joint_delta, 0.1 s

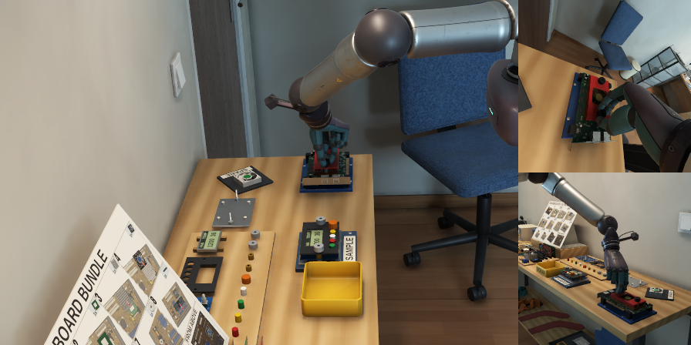R joints -31 84 -56 90 -143 -43 -95, 504 -164 884, 0 1 -100, -34 -94 -1, 10, tips 15 35 124, 23 60 125, 6 59 125, -10 43 56, -22 42 51. Torso joints 837. Base. Camera 335 1633 1756, 16 -88 -44, -99 -14 -8

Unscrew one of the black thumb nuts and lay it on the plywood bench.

R532405609628464821219490t500508497i499495498m500497499r500500500l500500500
